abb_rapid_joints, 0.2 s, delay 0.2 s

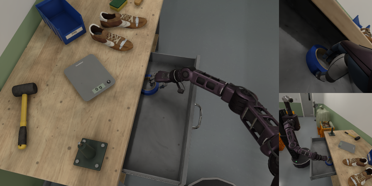R joints 30 55 -25 53 98 -35 -48, 561 -480 38, 29 4 -96, 95 13 29, 37, tips 13 15 104, 18 64 105, 3 64 105, -11 64 102, -24 66 92. Torso joints 626. Camera 408 64 1027, 20 -42 -88, -94 -35 -4
MoveAbsJ [29.9,55.2,-24.6,53.0,97.7,-35.2,-48.0], vmax, fine, tool0;
g_MoveTo 36.7;
Set_thumb [12.8,14.6,104.2];
Set_index [17.6,63.9,105.2];
Set_middle [3.2,64.0,105.3];
Set_ring [-10.8,64.2,102.3];
Set_little [-23.5,65.8,92.2];
Set_torso [625.9];

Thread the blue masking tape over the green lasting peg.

MoveAbsJ [30.1,52.4,-23.3,48.9,99.0,-35.3,-53.1], vmax, fine, tool0;
Set_thumb [12.9,14.1,104.0];
Set_index [17.5,64.3,105.0];
Set_middle [3.3,64.5,105.2];
Set_ring [-10.7,63.7,101.8];
Set_little [-23.3,65.3,92.1];
